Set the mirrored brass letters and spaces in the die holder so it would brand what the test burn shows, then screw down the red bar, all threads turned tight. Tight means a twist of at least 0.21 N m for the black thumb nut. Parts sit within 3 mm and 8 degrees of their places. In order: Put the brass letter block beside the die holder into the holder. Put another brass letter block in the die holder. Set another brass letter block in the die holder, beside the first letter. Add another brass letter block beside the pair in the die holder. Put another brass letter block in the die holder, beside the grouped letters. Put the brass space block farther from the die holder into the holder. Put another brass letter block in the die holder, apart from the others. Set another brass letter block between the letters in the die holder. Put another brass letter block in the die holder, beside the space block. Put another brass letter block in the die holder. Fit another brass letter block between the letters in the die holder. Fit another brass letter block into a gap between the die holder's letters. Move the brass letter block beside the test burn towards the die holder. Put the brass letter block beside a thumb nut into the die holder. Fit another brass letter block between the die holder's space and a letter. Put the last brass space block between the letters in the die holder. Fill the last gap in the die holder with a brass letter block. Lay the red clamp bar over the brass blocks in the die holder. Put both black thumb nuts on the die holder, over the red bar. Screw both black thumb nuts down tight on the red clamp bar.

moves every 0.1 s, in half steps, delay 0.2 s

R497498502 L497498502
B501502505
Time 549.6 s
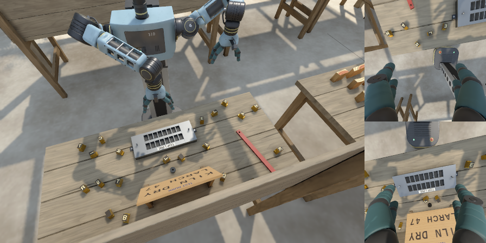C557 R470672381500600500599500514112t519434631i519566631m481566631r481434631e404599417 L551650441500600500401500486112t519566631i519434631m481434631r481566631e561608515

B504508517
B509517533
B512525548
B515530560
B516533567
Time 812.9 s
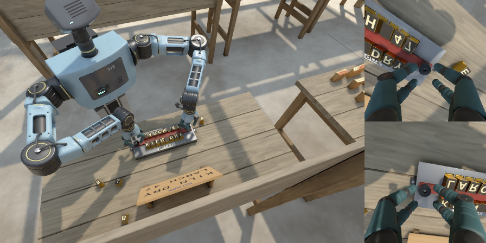C557 R436716358500600500588500548030t519477631i519523631m481523631r481477631e386640304 L507715383499600500563500578030t519524631i519478631m481477631r481523631e516646457

R497502502500496500500 L497502500499496498500
R496506501500492500500 L497506500499490498500
R496514501500484500500 L496512501499482498500
R497520500500480500500 L496518501500478500500
R498522501500482500500 L496522501500478500500
R498522501500486500500t500505500i500495500m500495500r500505500 L497524502502482499500t500496500i500504500m500506500r500495500
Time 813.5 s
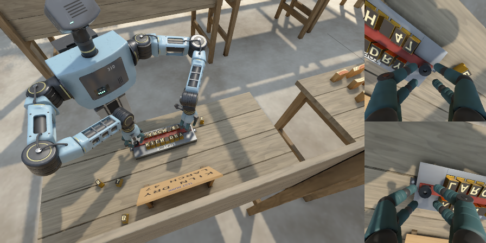C557 R436717358500600500585500553030t519477631i519523631m481523631r481477631e387640304 L507717383500600499558500582030t519524631i519478631m481477631r481523631e516646457

R497518502 L497520502
R496514501t500505500i500495500r500505500 L497512502t500496500i500504500m500506500r500495500
Rt500505500i500495500m500495500r500505500 L496506501t500496500i500504500m500506500r500495500
Rt500505500i500495500m500495500r500505500 Lt500496500i500504500m500506500r500495500
Rt500505500i500495500m500495500r500505500 Lt500496500i500504500m500506500r500495500
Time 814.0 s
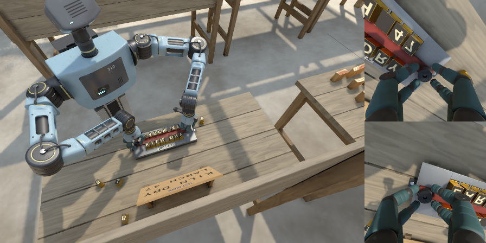C557 R436721358499600500580501560020t519482631i519518631m481519631r481482631e387642305 L506721383500600500549500587022t519519631i519481631m481483631r481518631e516648456

R498500501500498500500t500505500i500495500m500495500r500505500 Lt500496501i500504501m500506500r500495500
Rt500505500i500495500m500495500r500505500 Lt500496500i500504500m500501499r500495500
Rt500505500i500495500m500495500r500505500 L498498501t500495500i500505500m500500499r500495500
Rt500505500i500495500m500495500r500505500 Lt500495500i500505500r500500499
Rt500505500i500495500m500495500r500506500 Lt500495500i500505500r500501500
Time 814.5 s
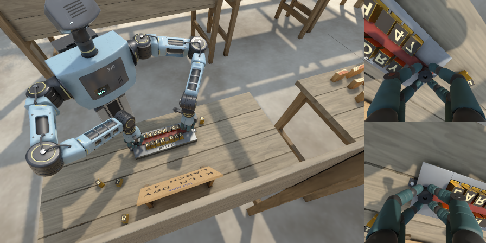C557 R436722358499600500580501561006t519489631i519511631m481512631r481489631e388643305 L506722383500600500549500587010t519513631i519487631m481487632r481512631e516648456

R497498500499508498500t500505500i500495500m500494500r500506500 L498498501500508500500t500495500i500505500
R497498500499546498500t500502499i500498499m500497499r500503499 L498498501500544500500t500499499i500502499m500502499r500498499
R498500501499588498500t500511495i500484493m500483492r500517492 L498498501500588500500t500492495i500514493m500515493r500485493e502490496
R498500501502620499500t500519489i500473483m500472483r500528482 L498498501500620500500t500484491i500525485m500526486r500473485
R498500501502632499500t500519489i500472483m500472482r500528482 L497498500500632500500t500481488i500530479m500532480r500467479
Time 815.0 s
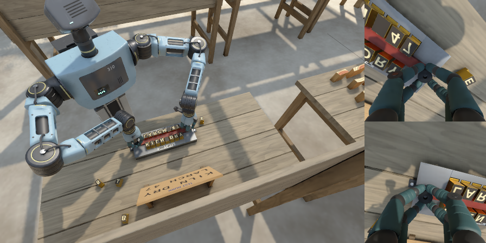C557 R436721358500600499587501549000t519493632i519508632m481509632r481492632e387643304 L506722383500600500561500579000t519508631i519491631m481487631r481512631e516648457

R497498500502636499500t499518489i500473481m500472481r500529480 L496498501499636498500t500481489i500530479
R497496502499636498500t498520488i500470479m500472480r500530479 L497496502499636498500t499484490m500527482r500474482
R497496502499636498500t498520487i500468477m500471479r500530477 L497496502500636497500e502488496
R497496502499636498500 L497496502502636499500m500524483
R497496502500636500500 L497496502502636499500
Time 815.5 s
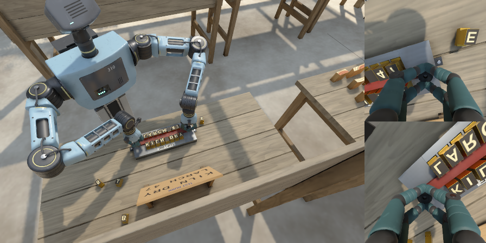C557 R436722358500600500589500454000t521498629i519504630m481502629r481497630e385648304 L506722383500600500600500493000t520502628i519496629m481497627r481503628e516647456

R497496502500636500500 L498496501500636500500
R498496504500636500500i500468476 L498496501500638500500
R498496504499636498500 L498496501499638498500
R500496503499636498500e495520504 L498496501499636498500e500490497
R500496503500636500500 L498494501500636500500
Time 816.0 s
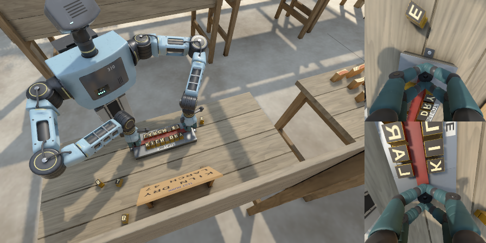C557 R435722358500600500518500402000t521498629i519505631m481502629r481497630e383653304 L506722383500600500555500417000t521502627i519496629m481498627r481503628e516645456

R500496503500636500500 L498494501500636500500
R498496501500636500500 L498496501500636500500
R498496501499636498500 L498496501500636500500
R498496501499636498500t497518489 L496494501502636499500r500474482
R500496500499636498500 L496494501502636499500e502488496
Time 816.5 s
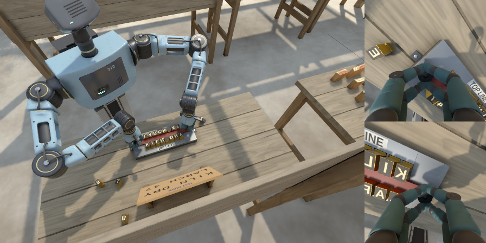C557 R435722358500600500419500441000t521499628i519506631m481502629r481497630e381659305 L506722383500600500449500414000t521502627i519496629m481498627r481503628e516644455

R500496500500636500500 L496494501502638499500
R497496500500636500500 L496494501500638500500
R497496500500636500500m500471478 L496494501500636500500i500529479
R497496500499636498500e492524509 L496494501500636500500
R497496500499636498500 L496494501502636499500
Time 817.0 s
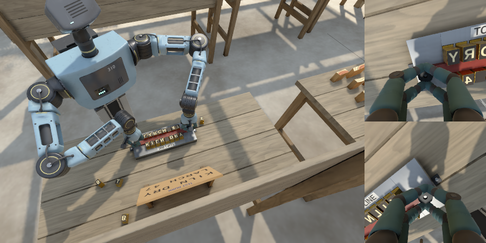C557 R436722358500600500407500537000t521500628i519506631m481502629r481497630e379665307 L507722383500600500400500499000t521502627i519496629m481498627r481503628e517643455

R497496500499636498500 L496494501502636499500
R496496501500636497500m500472479r500530478 L496494501502636499500t498485491i500529479e501490492
R496496501500636497500t498509494i500475483m500481487r500521486 L496494501502636499500t498492496i500520487m500515491r500483489
R496496501502628499500t498493500i500495494m500501497r500500496 L496494501502630499500t498507501i500501497m500497500r500502499
R497496502500590500500t498483503i500511499m500516502r500485501 L495494504500592500500t498517503i500486501m500484503r500515502
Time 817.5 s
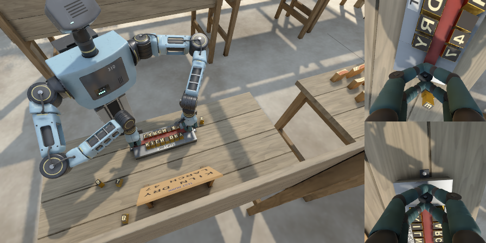C557 R436722358500600499483501599000t521500628i519508632m481502629r481497630e377672310 L507722383500600500446500584000t521501627i519496630m481498627r481503628e517642455

R496496501500548500500t498481503i500515500m500519502r500482501 L495494504500548500500t499519504i500483502m500482504r500518503
Rt499483502i500516501m500519502r500481502 Lt499517503i500483502m500481503r500518503
R497500500t499492501i500510501m500510501r500489501 L497500500t499507501i500491501m500486502r500509501
Rt499498500i500502500m500502500r500497500 Lt499500500i500498500m500495500r500502500
Rt500501500r500501500 Lm500501500
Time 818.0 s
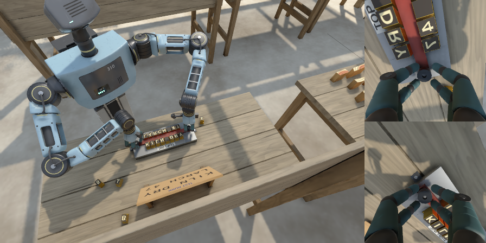C557 R435721358500600500533500594025t519479631i519520631m481520631r481480631e376676312 L506721383500600500495500600026t519522631i519479631m481480631r481521631e517641455

Ri500498500m500498500r500502500 Lt500498500i500502500m500504500r500498500
R497496502t500501500 L497494502
R497488502 L497488502
R498486501500476500500r500501500 L497486500500476500500
R498490501500434500500 L497490500500434500500
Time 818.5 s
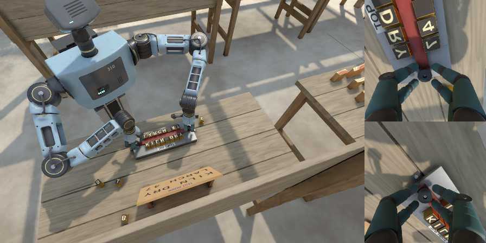C557 R436721358500600500533500594025t519480631i519521631m481520631r481479631e376676312 L506721383500600500494500600025t518520631i519480631m481479631r481520631e517641455

R498496501500396500500 L497494500500394500500
R497498500500376500500 L498498501500372500500e500500497
R498498501500372500500 L498498501500366500500
R497498500500370500500 L498498501498366501500
R498498501500370500500 L497498500497366500500
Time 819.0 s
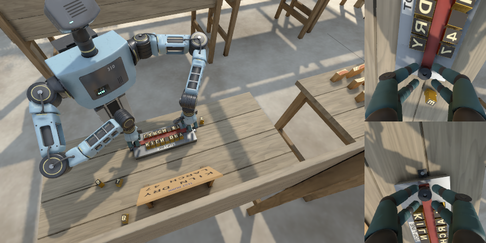C557 R436720358500600500483500599024t518480631i519520631m481520631r481480631e377672310 L506720383500600500446500584024t518520631i519480631m481480631r481520631e517641455

R497500500500368500500 L497498500499364498500
R498500501500368500500 L497498500500364500500e500502497
R497498500500368500500 L498498501500364500500
R497498500500370500500 L498500501498364501500
R497498500500370500500 L497500502498364501500
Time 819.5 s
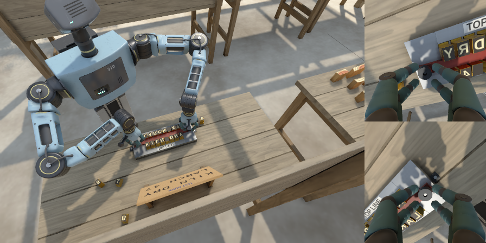C557 R436720358500600500405500532024t518480631i519520631m481520631r481480631e379666307 L506720383500600500401500489024t518520631i519480631m481480631r481520631e517642455

R498498501500370500500 L497498502500364500500
R498500501500368500500 L498498501500366500500e500502497
R498500501500368500500e512466493 L497498500500366500500
R497500500500368500500 L497498500499364498500
R497498500501370502500 L497498500500364500500
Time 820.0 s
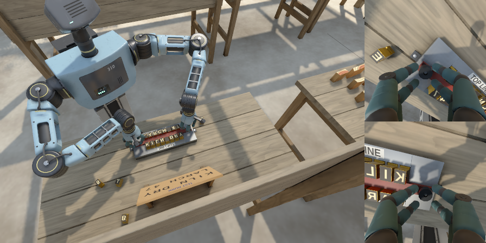C557 R436720359500600500421500439024t518480631i519520631m481520631r481480631e381660306 L506720383500600500457500410024t518520631i519480631m481480631r481520631e516643456

R497498500501370502500 L498500501500364500500
R498498501500370500500 L498500501500364500500
R498500501500368500500 L498498501499364498500
R498500501500368500500 L498498501500366500500e500504500
R497498500500370500500 L497498500498366501500
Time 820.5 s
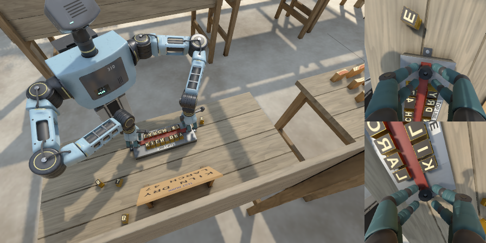C557 R436720358500600500507500400024t518480631i519520631m481520631r481480631e383653304 L506720383500600500554500416024t518520631i519480631m481480631r481520631e516644456

R497498500500370500500 L497498500498364501500
R497498500500370500500 L497498500498364501500e500502500
R497500500500368500500 L497500502500364500500
R498500501501368502500 L498500501500364500500
R498500501501368502500 L497500500500364500500
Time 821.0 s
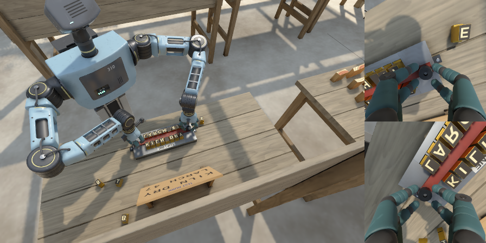C557 R436720358500600499587499450024t518480631i519520631m481520631r481480631e385649304 L506720383500600500600500502024t518520631i519480631m481480631r481520631e516645456

R498498501500370500500 L497498500498366501500e500500500
R497502500500392500500t500504500i500496500m500496500r500504500 L498502501498390501500t500495500i500505500m500506500r500495500
R497510500500434500500 L498510501500432500500
R497514500t500504500i500496500m500495500r500504500 L498514501t500495500i500505500m500506500
Rt500504500i500496500m500495500r500504500 Lt500495500i500505500m500506500r500495500
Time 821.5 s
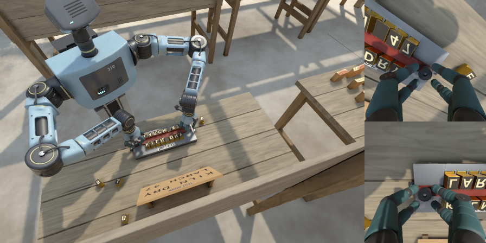C557 R436720358500600500592500538021t518482631i519519631m481519631r481482631e386644304 L506720383500600500558500582020t518518631i519482631m481482631r481518631e516646457

R498504501t500504500i500496500m500496500r500504500 Lt500495500i500505500m500506500r500495500
Rt500504500i500496500m500496500r500504500 Lt500495500i500505500m500506500
Rt500504500i500496500m500495500r500504500 Lt500495500i500505500m500506500r500495500
Rt500504500i500496500r500504500 Lt500495500i500505500m500506499r500495500
R497498500500524500500t500505500i500496500m500495500r500505500 L496498501500524500500t500494500i500505500m500506499r500495500
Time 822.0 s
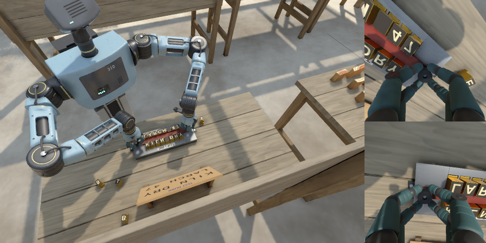C557 R436722358500600500590500544009t518488631i519513631m481512631r481487631e387645304 L506722383500600500552500585005t518510631i519489631m481489632r481512631e516647456

R497498500500566500500t500505500i500496500m500495500r500505500 L496498501500568500500i500505500r500494500
R498500501499602498500t500505500i500495500m500495500r500505500 L496498501500606500500t500495497i500507497m500509496r500493497
R498500501499624498500t500501500i500495500m500499500r500506500 L497498502500628500500t500486492i500521489m500522488r500478489
R498500501499630498500t500502499i500498499m500498499r500503499 L497498502502634499500t500478487i500532479m500533478r500467479
R497500502500632500500t500511494i500487493m500485492r500515492 L497498502502636499500t500476485i500534475m500535474r500465475e502490496
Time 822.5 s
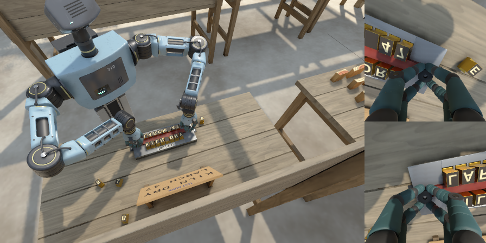C557 R436722358500600500600500506001t519492632i519509632m481508632r481490632e386646304 L506722383500600500582500558000t519506631i519493631m481493632r481509632e516646456

R497500502500632500500t500520489i500475484m500472483r500527483 L497496502500636497500t499481488i500531477m500533476
R498498501499632498500t500524485i500467476m500466475r500534475 L497496502500638500500m500528478
R497498502499630498500i500469478m500469477r500530478 L497496502500638500500i500533476
R498496504499630498500t498519488m500471478e493516501 L498496501500636500500i500534475m500527479
R498496504500632497500m500471479r500527480 L498496501499636498500
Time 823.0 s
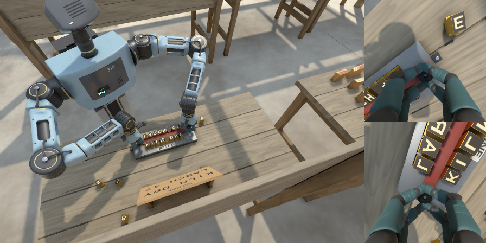C557 R436722358499600500560500420000t521497629i519504629m481503629r481498629e384652305 L506722383500600500592500461000t521499628i519494631m481501628r481507631e516645456

R500496503500632497500 L498496501499636498500
R500496503500632500500 L498498501499636498500e501492494
R500496503500630500500 L498498501500636500500
R500496503500632500500t498518489 L498498501502636499500
R500496503499632498500 L498498501502636499500t498484490
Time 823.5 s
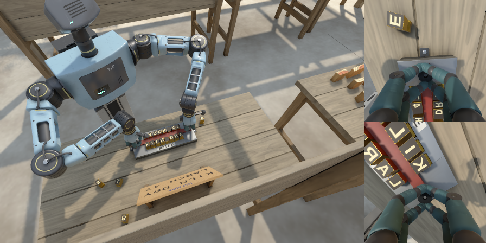C557 R435722358500600500467500406000t521498629i519505629m481503629r481498629e382656305 L506722383501600500515500401000t521499627i519492632m481501628r481508632e516645456

R500496503499632498500 L497496500500636500500
R501496502499630498500 L497496500500636500500e501490492
R500496500499630498500 L497496500500636500500
R500496500499632498500m500471478 L496496501500636500500
R500496500499632498500 L496496501500636500500
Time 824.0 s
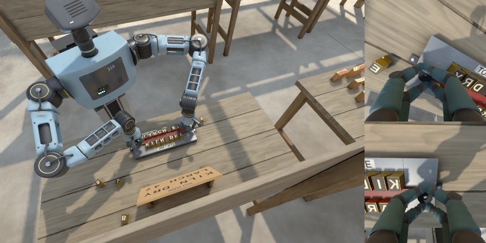C557 R435722358500600500403499475000t521498629i519505630m481503630r481498629e380663306 L506722383501600500424500435000t520498627i519492632m481502628r481508632e517643455

R500496500499632498500 L496498501502636499500i500537473
R498496501499632498500 L496498501502636499500m500525481
R498496501499632498500 L496498501502636499500r500463473e501492492
R498496501500632497500e491524512 L496498501502636499500
R497496500500632497500 L496498501502636499500
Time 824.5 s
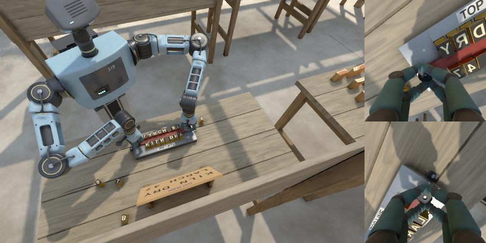C557 R436722358500600499426500567000t521498629i519505630m481503629r481498629e378669309 L507722383501600499405501530000t520498627i519491633m481503627r481510633e517642455

R497496500500630500500t498515491i500473482m500474482r500524483 L494498502502636499500t499488492i500534476m500521484r500466476
R497496500500630500500t499503497i500488492m500490492r500509493 L494498502503636500500t499501499i500518488m500505495r500482488
R497496500500608500500t499488502i500508500m500510500r500490501 L494498502503612500500t499517504i500498497m500485503r500502497
R497494500499566498500t499482502i500515501m500517501r500483502 L494496502502568499500t498522505i500489499m500477504r500511499
R497494500t498482503i500517502m500519503r500481503 Lt499523504i500486500m500476504r500512500
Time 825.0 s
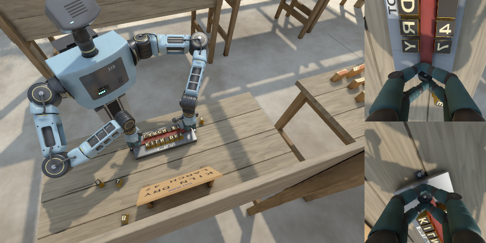C557 R436722358500600500514500599000t521497628i519505629m481503629r481497628e376676312 L507722383500600499475501597000t521499626i519491632m481502627r481509632e517641454

R497498502500508500500t498489501i500515501m500516502r500484502 L496498501500508500500t499516502i500487500m500479503r500510501
Rt499497500i500506501m500506501r500494501 L497500500t499504500i500495500m500487501
Ri500500501m500501500r500499500 Lt499499500i500499500m500498500
Rt500502500i500497500m500498500r500502500 Lt500497500i500502500m500503500
R497496500 L498494501t500498500m500505500
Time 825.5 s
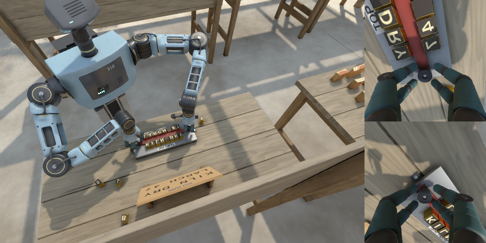C557 R436722359500600500534500594028t519478631i519523631m481522631r481478631e375678313 L506722383500600500496500600029t519523631i519478631m481475631r481520631e517641454

R497488500 L497488502
R497486500500476500500 L498486501500476500500
R497490500500434500500 L497490500500432500500
R497496500500396500500 L497494500500394500500e500500497
R499498498500378500500 L498498501500372500500
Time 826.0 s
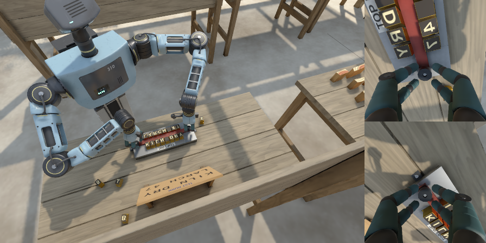C557 R436720358500600500527500596024t519480631i519520631m481520631r481480631e376677313 L506720383500600500488500599024t519520631i519480631m481480631r481520631e517640455

R498498501500372500500 L498498501500366500500
R498498501500370500500 L498498501500364500500
R498498501500368500500 L497498502497364500500e500498500
R498500501500368500500 L497498500497364500500
R497500500500370500500 L497498500497364500500
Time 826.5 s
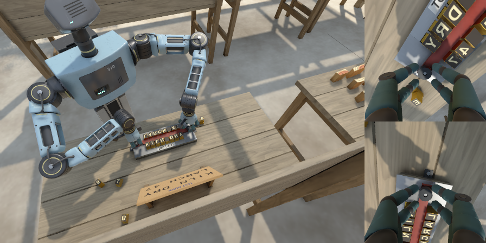C557 R436720358500600499440500580024t519480631i519520631m481520631r481480631e378671310 L506720383500600500412500548024t519520631i519480631m481480631r481520631e517641455

R496498501501370502500 L498500501500364500500
R497498500500370500500 L498500501500366500500
R498498501500368500500 L498498501500366500500
R498500501500368500500 L496498501498364501500
R498498501500370500500 L496498501498364501500e500502500
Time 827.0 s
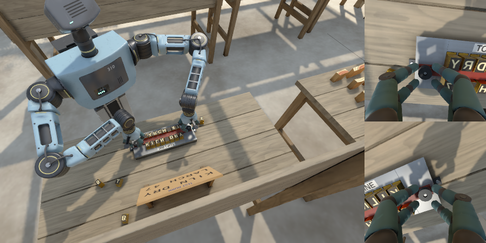C557 R436720358500600500400500495024t519480631i519520631m481520631r481480631e379665307 L506720383501600500413501451024t519520631i519480631m481480631r481520631e517642455

R497500500500370500500 L498500501500364500500
R497498500500370500500 L498500501500364500500
R497500500500368500500 L498500501500364500500
R498498501501368502500 L497498500499364498500e500502497
R498498501501368502500 L497498500500366500500
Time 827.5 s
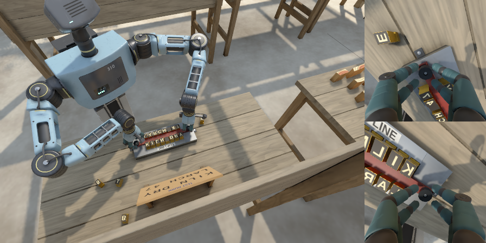C557 R436720358500600499441500419024t519480631i519520631m481520631r481480631e381659305 L506720383500600500486500401024t519520631i519480631m481480631r481520631e517643455

R498500501500370500500 L497498500498366501500
R497500500500370500500 L498498501498364501500
R497500500500370500500 L498498501500364500500
R497498500500370500500 L497498502500364500500e500500497
R497498500500370500500 L497498500500364500500
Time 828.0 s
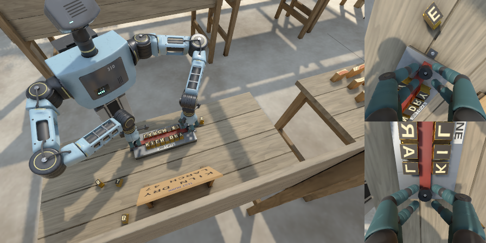C557 R436720358500600499543500410024t519480631i519520631m481520631r481480631e383653305 L506720383500600500583500444024t519520631i519480631m481480631r481520631e516644456

R498498501501368502500 L497498500500364500500
R498500501501368502500 L497500500498364501500
R498500501500368500500 L498500501498364501500
R496500501500370500500 L498498501498364501500
R497502500500392500500t500505500i500495500m500495500r500505500 L498502501500390500500t500495500i500504500m500505500r500495500
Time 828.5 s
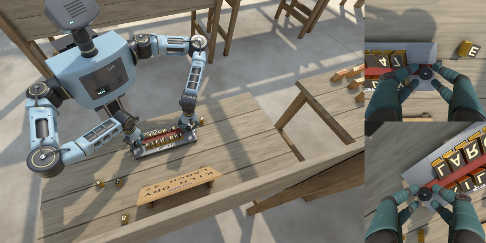C557 R436720358500600500599500486024t519480631i519520631m481520631r481480631e385648304 L506720383500600500591500541024t519520631i519480631m481480631r481520631e516645456

R497510500500434500500 L497510500500432500500e501502494
R498514501t500505500i500495500m500495500r500505500 L497514500t500495500i500504500m500505500r500495500
R498510501t500505500i500495500m500495500r500505500 Lt500495500i500504500m500505500r500495500
Rt500505500i500495500m500495500r500505500 L498502501t500495500i500504500m500505500r500495500
Rt500505500i500495500m500495500r500505500 Lt500495500i500504500m500505500r500495500
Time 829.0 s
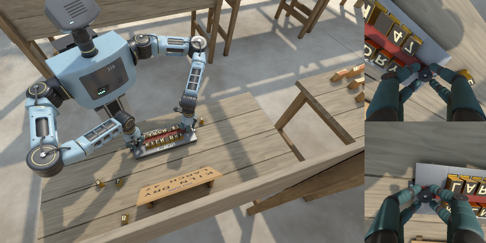C557 R436722358500600500590500543014t519485631i519515631m481515631r481484631e386646304 L506722383500600500552500585015t519515631i519484631m481485631r481516631e516646456

Rt500505500i500495500m500495500r500505500 Lt500495500i500504500m500505500r500495500
Rt500505500i500495500m500495500r500505500 Lt500495500i500504500m500505500r500495500
Rt500505500i500495500m500495500r500506500 Lt500495500i500504501m500506500r500494500
R497498500500524500500t500505500i500495500m500495500r500506500e504494502 L496498501500524500500t500496500i500504501m500506500r500494500
R497500500500566500500t500507497i500491496m500491496r500509496 L496498501500568500500i500505500m500506499r500494499
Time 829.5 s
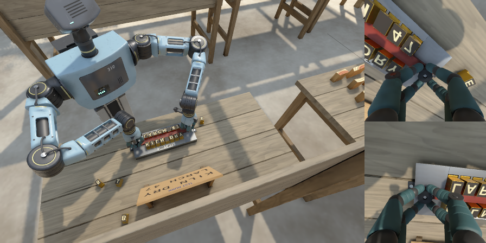C557 R436722358500600500590500543001t519492632i519509631m481509631r481490632e386647304 L506722383500600500552500585003t519508631i519489631m481490632r481511632e516646456

R498500501500602500500t500516491i500477487m500477487r500523487 L496500501502606499500t500497499i500502499m500505498r500495498
R498500501500624500500t499524485i500467477m500466477r500533477 L496500501502628499500t500489494i500516492m500517491r500482491
R498498501499630498500t499524485i500465475m500466476r500534476 L497498502502636499500t500480489i500528483m500529482r500470482e501494494
R498496501499632498500i500468477m500470478r500531478 L497498502500638500500t499476485i500534476m500535475r500464474
R497496502499630498500 L497496502500636500500
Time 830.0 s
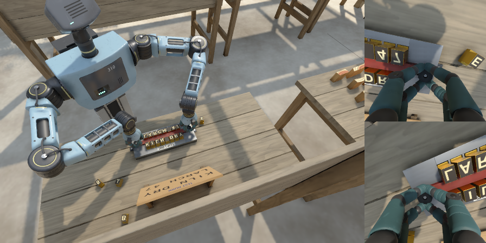C557 R436722358500600500599500485000t520498630i519504630m481502629r481497630e385648304 L506722383500600500591500540000t519503630i519494630m481494631r481507632e516646456

R497496502499630498500r500530477 L497496502500636500500t498482488m500528478
R497496502500630500500r500531477 L497496502499636498500e501492494
R498496501499632498500 L497496502499636498500m500527479
R500496503499632498500 L497496502500636497500
R500496503499632498500i500467476 L498496501502636499500
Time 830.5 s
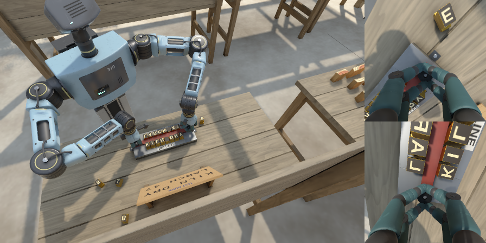C557 R436722358499600500543500410000t521498629i519505631m481502629r481497630e384653305 L506722383500600500582500443000t521499628i519492631m481501628r481507632e516645456

R500496503500632497500 L498498501502636499500t498484490e502490496
R500496503500632497500 L498498501500636500500
R501496502500630500500 L498498501500636500500i500535475r500463473
R500496500500630500500 L497498500500636500500
R500496500500630500500 L497498500500636500500
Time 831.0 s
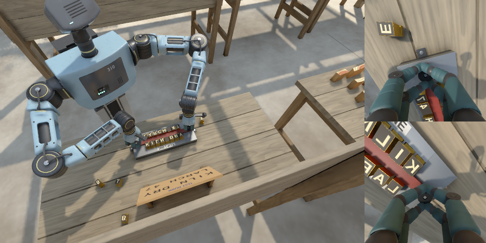C557 R435722358500600500448500415000t521499629i519506631m481502629r481497630e381659305 L506722383501600500495500400000t521497627i519492632m481501628r481509633e517643455

R500496500499632498500i500466475 L497498500500636500500e501492494
R500496500499632498500 L497498500502636499500
R500496500499632498500 L497498500502636499500i500536474
R500496500500632500500 L496498501502636499500
R499496498500632500500t497519488 L496496501500636500500
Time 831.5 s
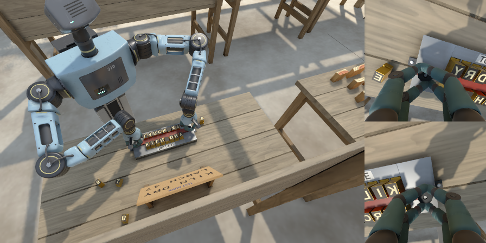C557 R436722358500600500400500496000t521499629i519506632m481502629r481497630e379665307 L506722383501600500412500452000t520496627i519491632m481501628r481509633e517642455

R499496498499632498500 L496496501500636500500
R497496500499630498500 L496498501500636500500e501492494
R497496500499630498500 L496498501502636499500
R497496500500630497500i500465474 L496498501502636499500
R497498500500632497500t498515490i500468477m500474481r500527480 L496496501502636499500t499489493i500533478m500522484r500466476
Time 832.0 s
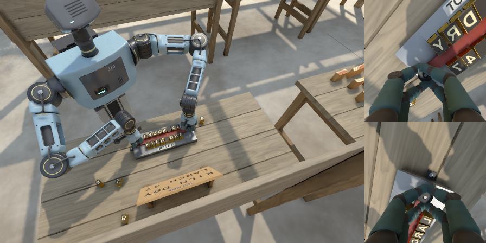C557 R436722358500600499441500581000t521500629i519507632m481502629r481497630e377672310 L507722383500600499413501549000t520496627i519491632m481501628r481509633e517642455

R497498500500632497500t499502497i500484489m500490492r500511491 L496496501502636499500t499503499i500517489m500506494r500482488
R497496500500608500500t499485502i500505498m500510500r500491499 L496498501502612499500t499517503i500498497m500486502r500503497
R497496500500566500500t498482503i500513500m500518502r500483501 L494498502502568499500t499519504i500490499m500478504r500512499
Rt498480503i500517501m500520503r500481502 L494496502t499522505i500486500m500477504
Rt498488502i500515501m500517502r500484502 Lt499517503i500487501m500480503r500511501
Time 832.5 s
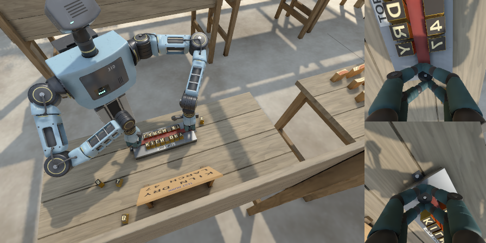C557 R436723358500600500527500596000t521493629i519508630m481505628r481494629e375679314 L507722383500600499489501599000t520503627i519491630m481498627r481509630e517641454

Rt499496500i500507500m500506500r500494500 Lt499507501i500495500m500487501r500505500
R498500501500500500500i500501500m500501500r500500501 Lt499501500i500500501m500498500r500501500
Rt500502500i500497500m500497500r500502500 Li500502500m500503500
Rt500501500r500502500 Lt500498500
R497496502 L497494502500500500500m500503500
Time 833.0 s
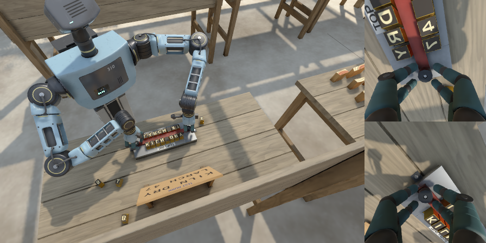C557 R436722358500600500534500594028t519479631i519523631m481522631r481478631e374680315 L506722383501600500496500600027t519522631i519478631m481475631r481520631e517641454

R497490502 L497488502
R497486502500476500500 L498486501500476500500m500501500e502488499
R498490501500436500500 L498490501500432500500
R497494500500398500500 L498494501500394500500
R497498500500378500500 L497498500498374501500
